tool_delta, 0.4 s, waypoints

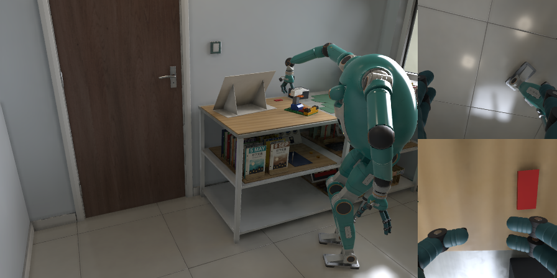R 595 627 2438, 2 100 0, -40 1 92, 42, tips 0 -30 129, 12 29 131, -12 29 131. L 776 959 1301, 0 100 1, -53 -1 85, 126, tips 0 75 145, 12 -74 147, -12 -74 147. Base. Camera 1480, 0 38 93, 100 0 0

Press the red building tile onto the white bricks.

R500500500500500500501t500500500i500500500m500500500 L500500500 B508488512
